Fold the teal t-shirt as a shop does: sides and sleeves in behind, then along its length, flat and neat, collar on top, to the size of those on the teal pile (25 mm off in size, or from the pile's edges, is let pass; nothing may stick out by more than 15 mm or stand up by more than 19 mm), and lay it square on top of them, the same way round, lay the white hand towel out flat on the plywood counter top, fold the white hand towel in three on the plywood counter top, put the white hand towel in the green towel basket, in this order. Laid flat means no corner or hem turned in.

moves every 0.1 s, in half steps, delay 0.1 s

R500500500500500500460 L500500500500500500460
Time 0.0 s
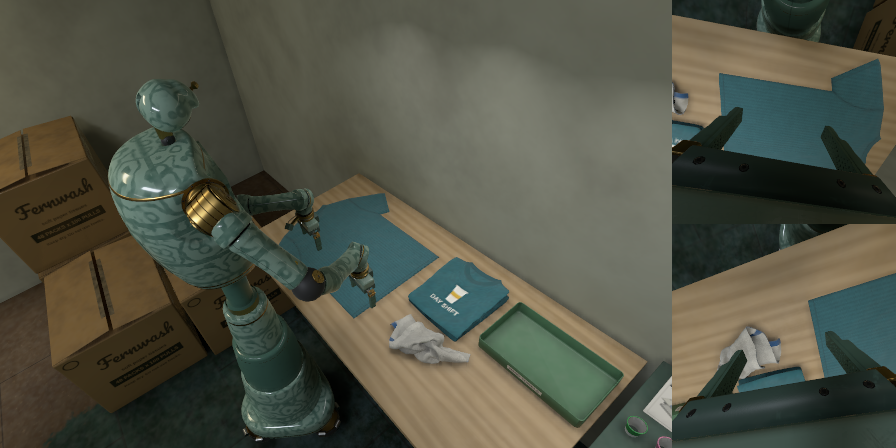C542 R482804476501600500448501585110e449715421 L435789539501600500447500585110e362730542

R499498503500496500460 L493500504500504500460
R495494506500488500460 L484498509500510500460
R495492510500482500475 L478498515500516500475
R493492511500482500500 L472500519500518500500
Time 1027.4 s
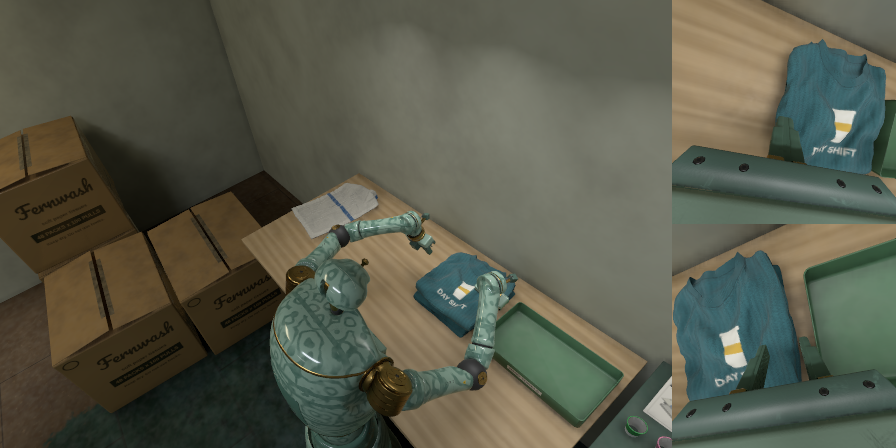C542 R598832476519592535559518421043e558814398 L555822536539591510559484421000e464790541

R498546513505500509500e485518507 L540516473505500503500
R499544504 L537516472508500504500
R500540500 L535518472510500505500
R500536500 L532518475510500505500
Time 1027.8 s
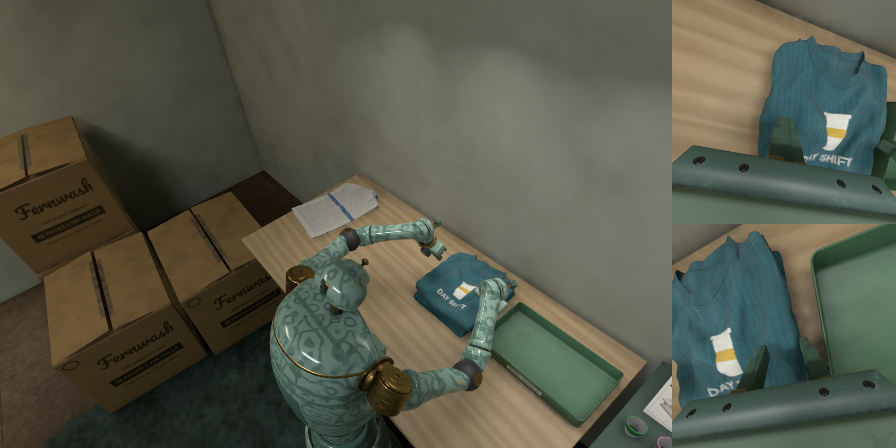C542 R598842477515592537558522421043e556817399 L563826530536592515559490420000e474791534

R499532498 L528516477508500506500
R497526499 L525516478508500506500
R497522499 L521514481508500504500
R498518501 L516512485507500502500
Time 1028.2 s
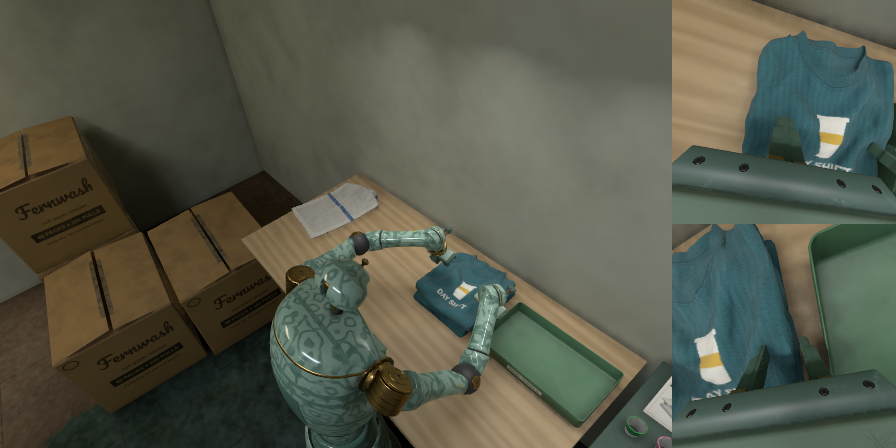C542 R598848477515592537558522421043e554820398 L569830525531593521559498420000e482791528

R500514500 L512510486505500503500
L506506492
R499502498 L501500497
hold
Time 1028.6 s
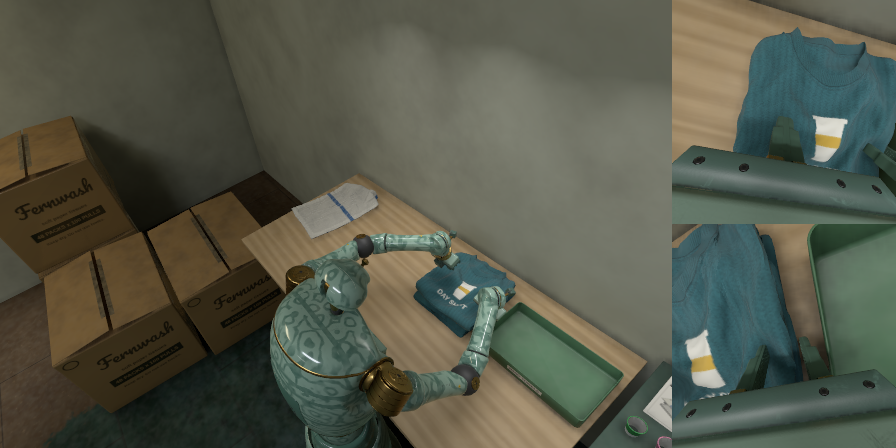C542 R598850477515592537558522421043e554820397 L571832523530593523560500420000e484791525

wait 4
R498500501503500501497
R498500501503500503500
R498500501503500503497
R497498503503500503500
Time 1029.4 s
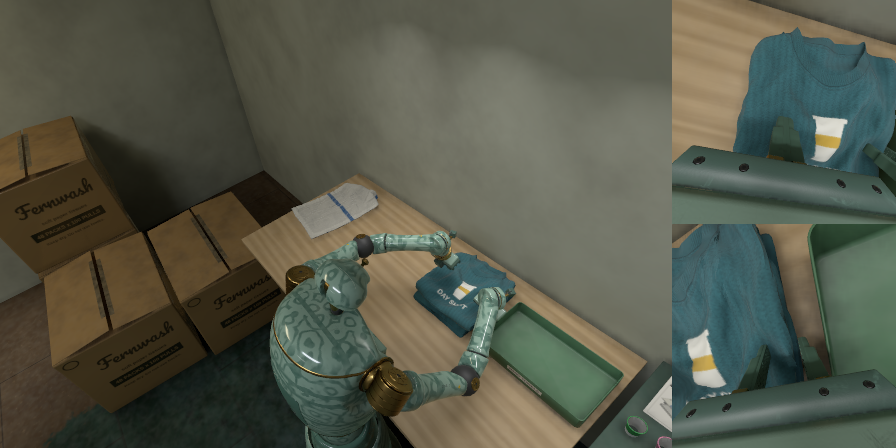C542 R598851478514591538557524422037e554821397 L571832523530593523560500420000e484791525

R497498503506500505497
R497498503506500505500
R497500503505500503497
hold
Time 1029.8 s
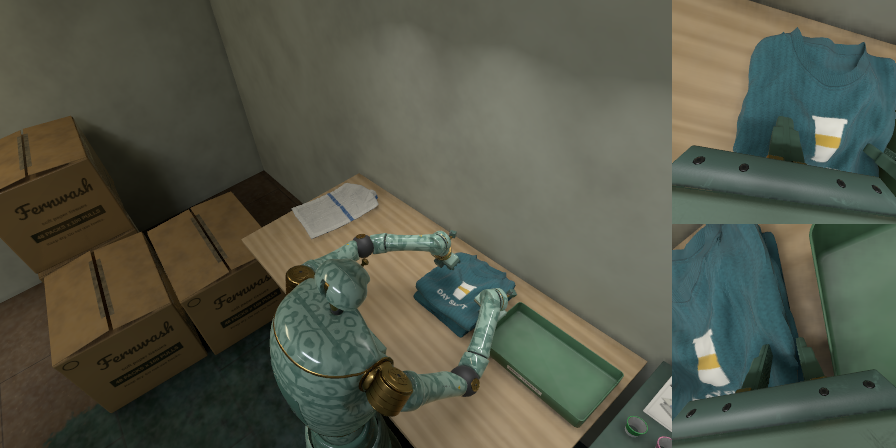C542 R598850478511590542557529423031e554821397 L571832523530593523560500420000e484791525

R498498501500500500497
R496496501500500500500
R497498503500500500497
R497500503
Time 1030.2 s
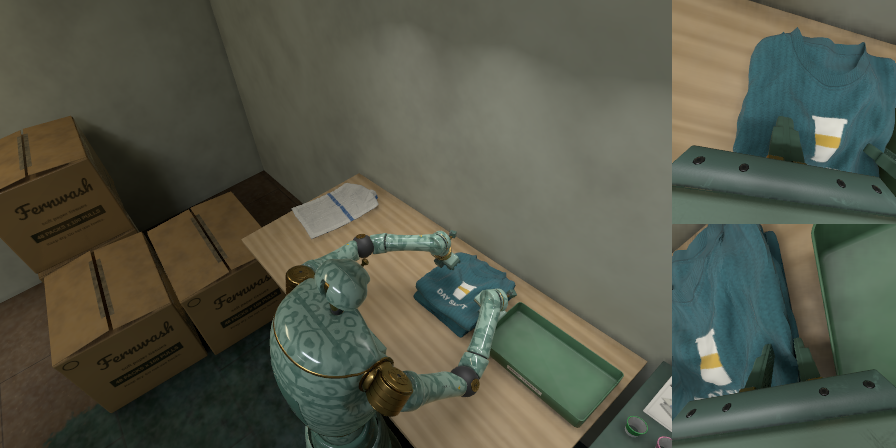C542 R597850479511590542557529423026e554821397 L571832523530593523560500420000e484791525

R497498503500500500497
hold
R497498503500500500497
R497498503
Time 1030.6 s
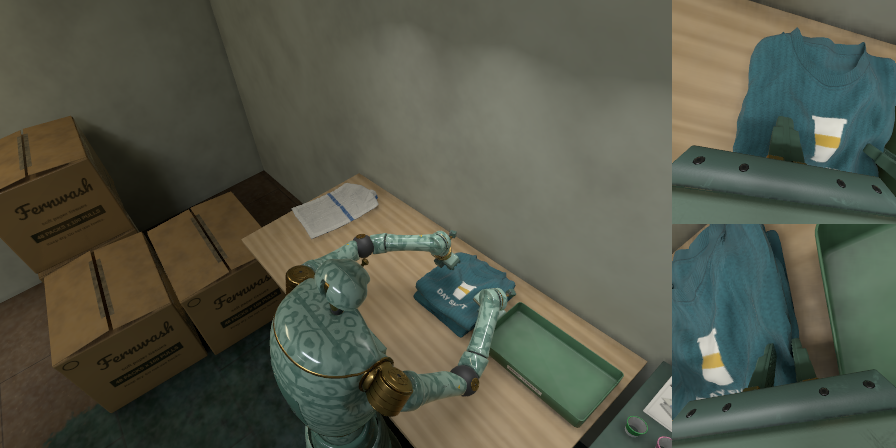C542 R597850479511590542556529423020e554821397 L571832523530593523560500420000e484791525

R497498503500500500497
hold
R498498501500500500497
R497498503
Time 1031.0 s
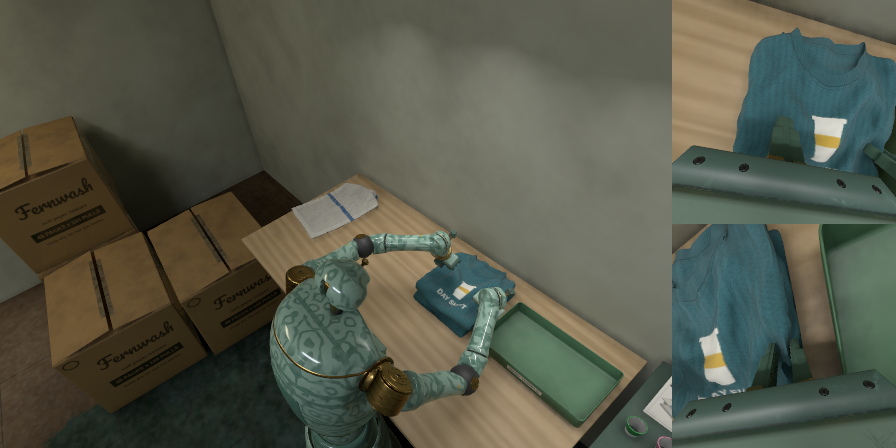C542 R597850480511590542556529423015e554821398 L571832523530593523560500420000e484791525

R497498503500500500497
hold
R499500498500500500497
hold
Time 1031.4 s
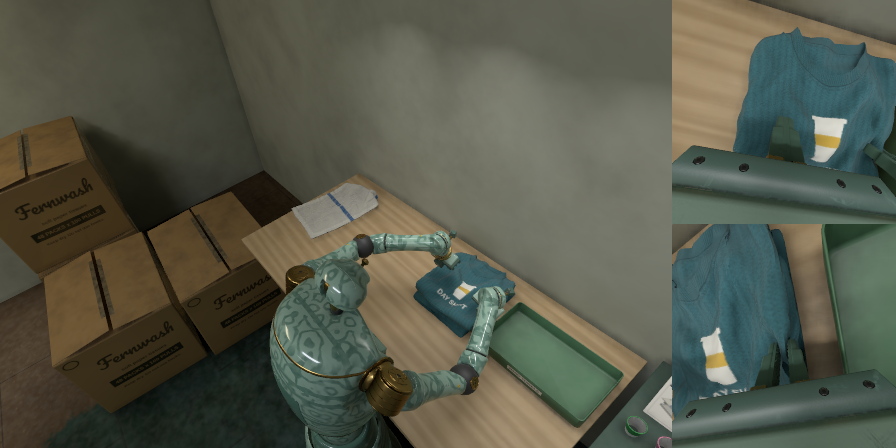C542 R596850480511590542556529423009e554821398 L571832523530593523560500420000e484791525

R500500500500500500497
hold
hold
hold
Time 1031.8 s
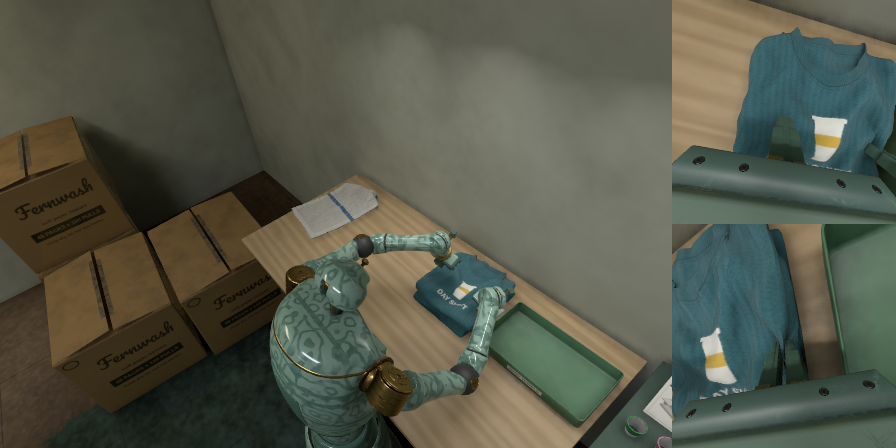C542 R596850480511590542556529423006e554821398 L571832523530593523560500420000e484791525

hold
R497494499503500501500 L501510502
R498490501504500501500 L502520506
R498488501504500501500 L502522508
R498488501505500503500 L502520508500502500500
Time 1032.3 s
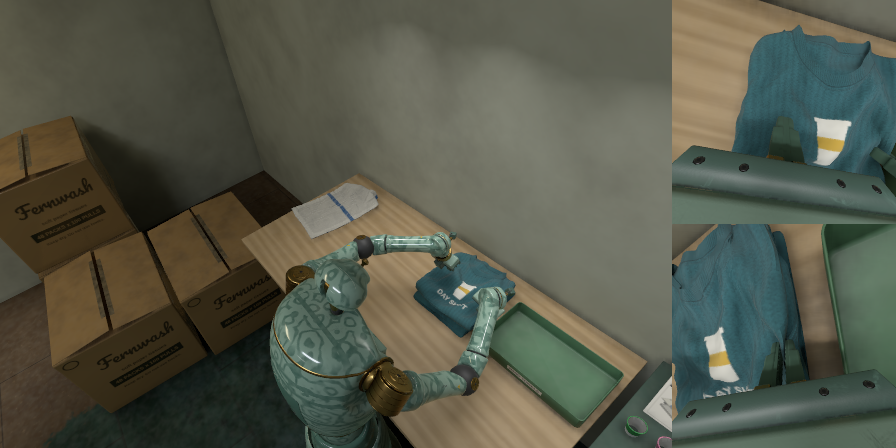C542 R596848481510589544556532424006e554821397 L572835524530593522560500420000e484792525

R498488501 L502520506
R498488501503500501500 L504522505
R495492504505500503500 L501520504
R494496508 L500518500
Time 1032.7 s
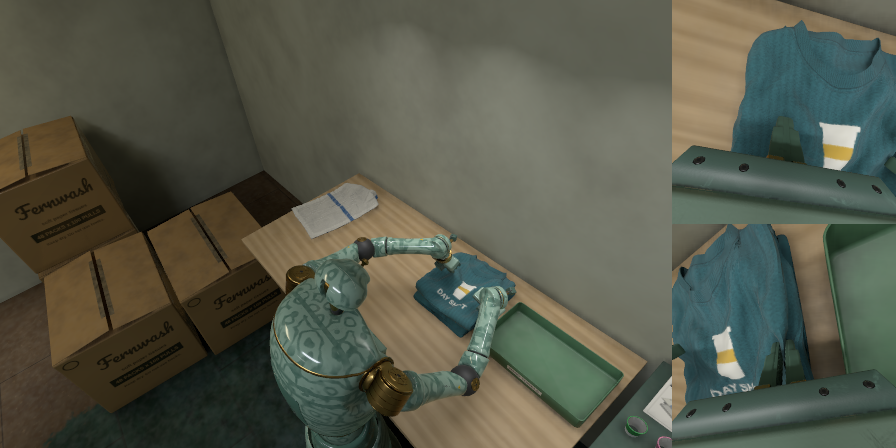C542 R596846481509588547556535425006e554821397 L572840526530593522559500419000e484795524

R492498509503500503500 L498516501
R492498509503500503500 L498516501
R492500509505500503500 L498516501
R492500509505500503500 L499516498
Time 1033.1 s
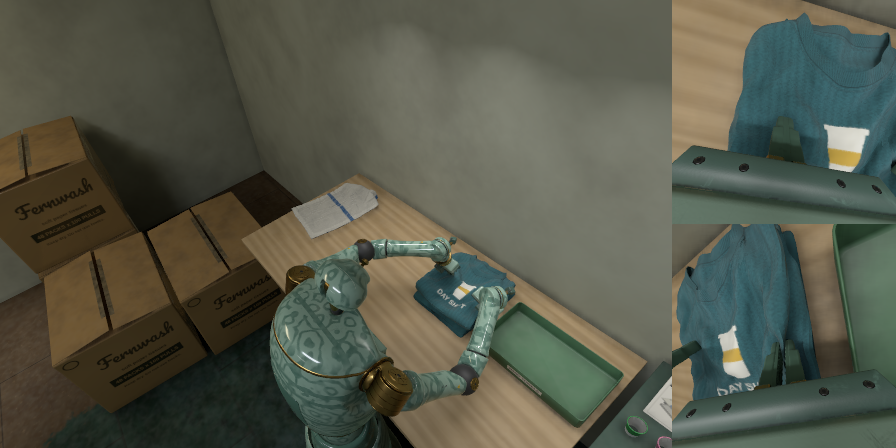C542 R594846483507587549555538426006e553821398 L572844526530593522559500419000e484796523

R492498507503500503500 L499516498
R494498506503500503500 L499512498
R497502505 L501492491
R499506503 L504470480
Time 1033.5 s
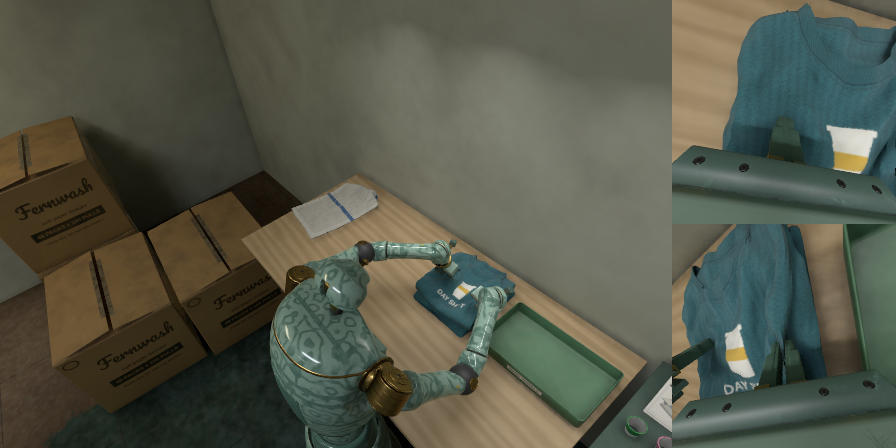C542 R593846485505586551554541426006e553821398 L573846525530593522559500419000e484797523

R498506501 L507460475
R497506499 L506462479
R497504499 L504476486
hold
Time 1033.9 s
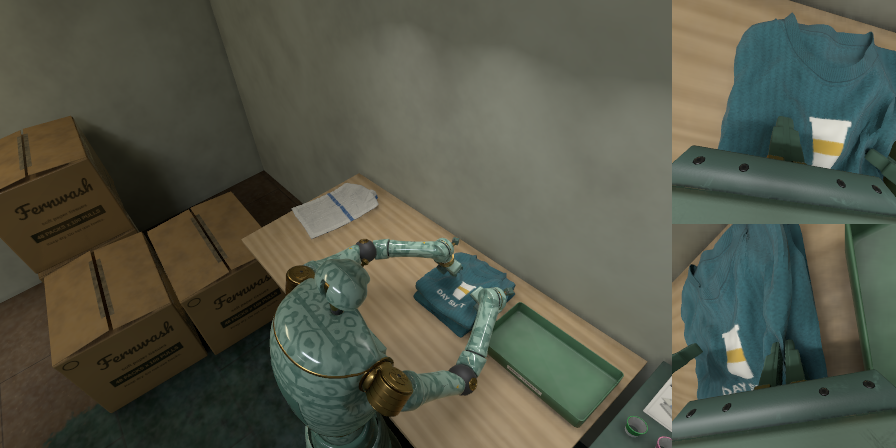C542 R593848485505586551554541426006e552822398 L574839521530593522559500419000e486794522

hold
hold
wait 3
R500500500500500500514 L497516499
R500498500 L497532497
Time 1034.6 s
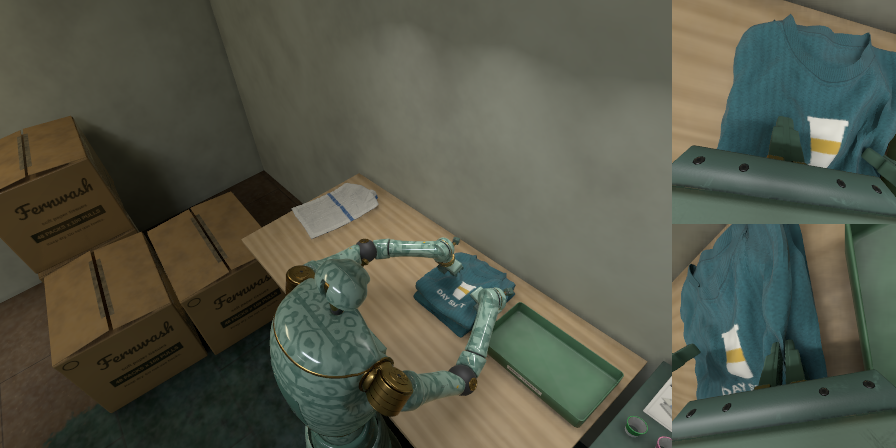C542 R593848485505586551554541426013e552822398 L574840521530593522559500419000e486795522

R499498503 L498538494
L498532492
R500496500 L498504488
L500474481
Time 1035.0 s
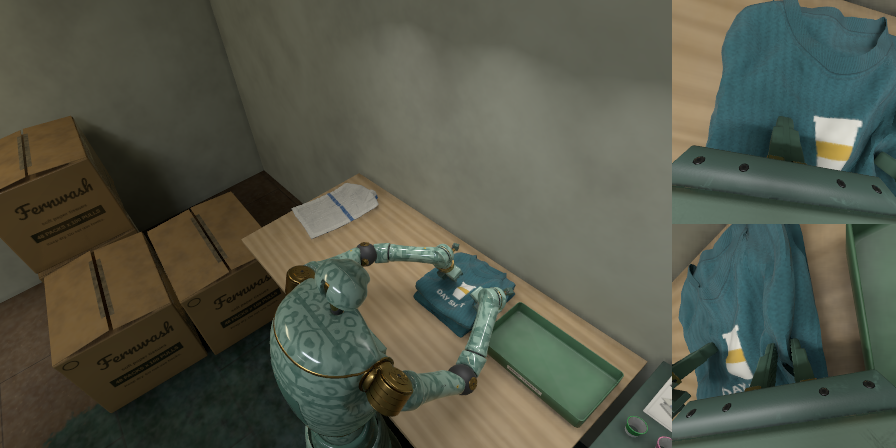C542 R593848485505586551554541426020e553822399 L574846519530593522559500419000e486798521

R501496496 L503460476
R501494496 L503464476
R503488491497500497500 L501492483
R507480483494500495500 L498522492
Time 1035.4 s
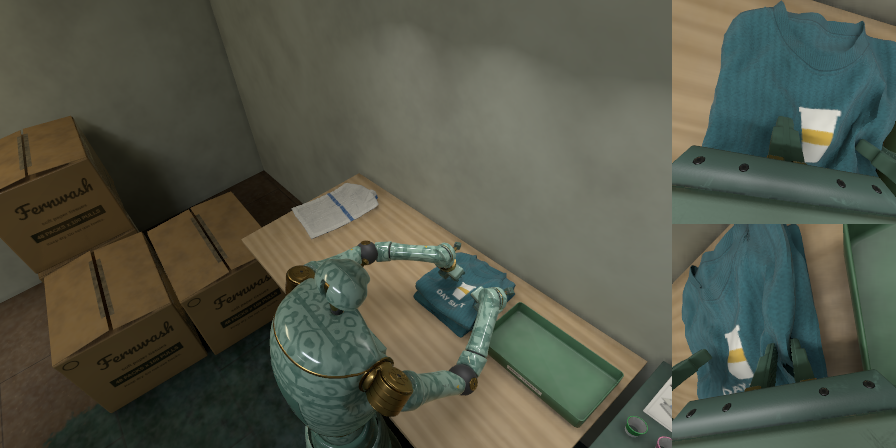C542 R594846484506586550554540426020e553821398 L574840514530593522559500419000e487795520

R509476481492500494500 L497538497
R509474481492500494500e506492500 L497534497
R507468483492500494500 L494498502
R507462487491500492500 L490464507
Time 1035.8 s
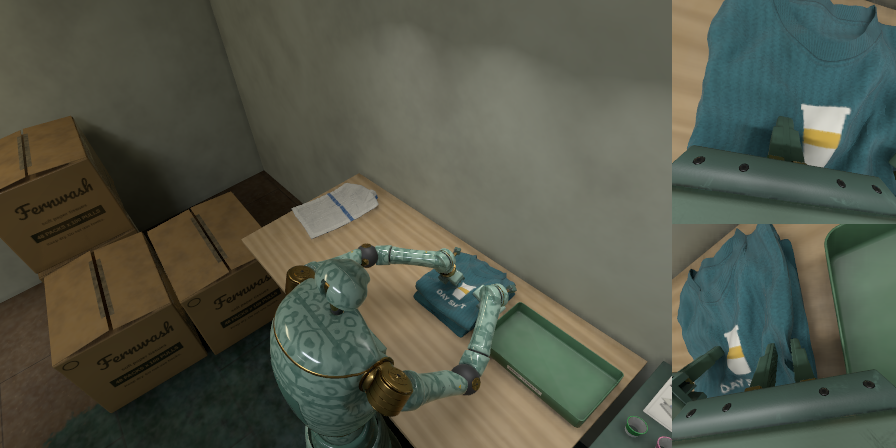C542 R596840480510589545556533424020e555819398 L574845514530593522559500419000e487798520

R507460487491500490500 L488446510
R506460486491500490500 L487446512
R506464486493500492500 L475456527495498497500e476474537
R506470486493500492500 L461464542492498496500e455486550
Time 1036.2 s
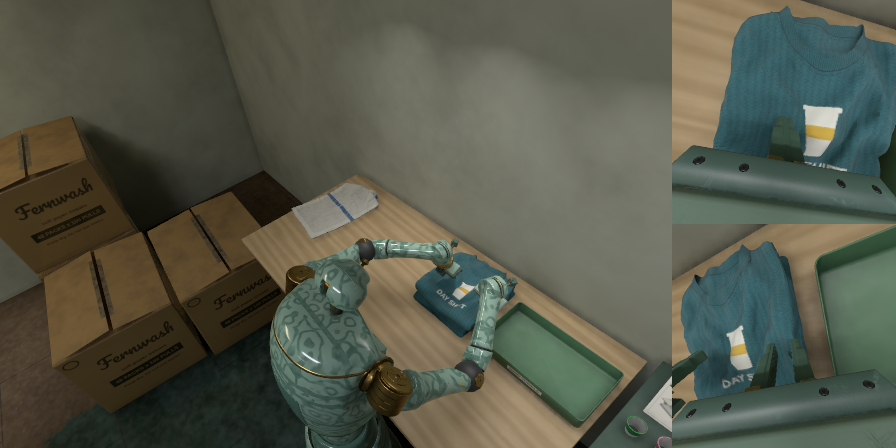C542 R597832477516590540558524422020e558815398 L570835518531593521559498419000e483793525

R507470487496500493500 L453468550490500495500e445494553
R507472487496500495500 L453468550490500495500
R508472485496500493500 L455468550492500494500
R507472483496502493500 L455468550492500494500
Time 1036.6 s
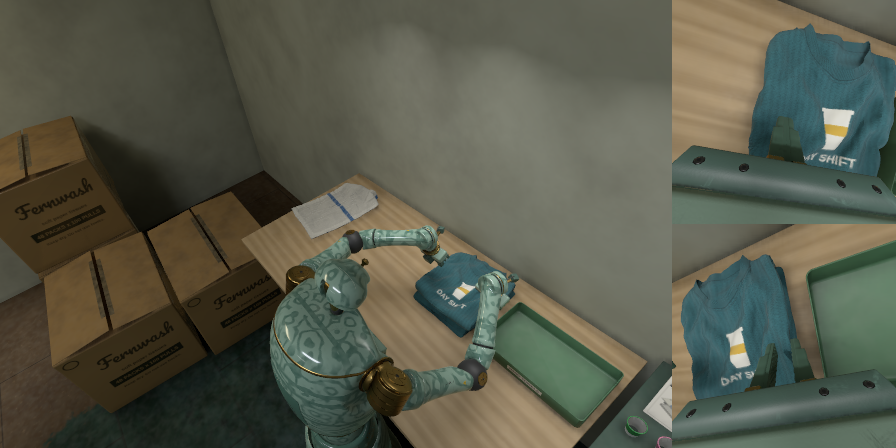C542 R599826474521591536559518421020e560812397 L560827529536592515559490420000e471791536

R506474486496502495500 L455468550490500495500
R506472486496500493500 L455468550490500495500
R506472486494500494500 L455470550492500494500
R507474487494500495500 L458470547492500494500
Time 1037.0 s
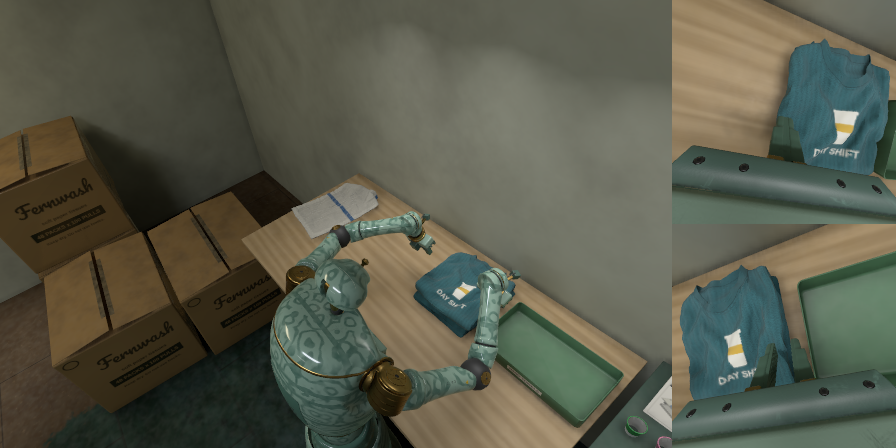C542 R601820471526591533559512420020e562809396 L550821540540591509558482421000e458790543

R504484492497500497500 L473480529
R501494496 L490492509
L500500500500500500500
hold
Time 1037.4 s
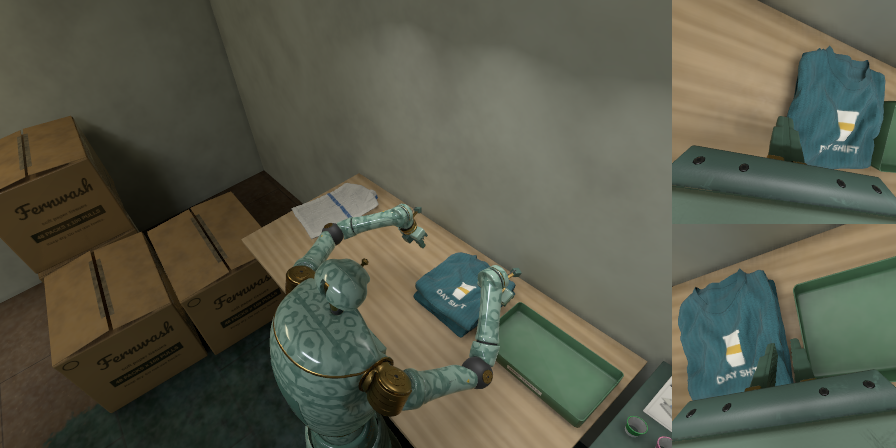C542 R601818469527591532559510420020e563808396 L547818544542591507558479421000e454789545

hold
R496500508502500499480 L504512507492500496540
R494502514504500501500 L512526513485500492500
R489504520504500501500 L517536516482500489500
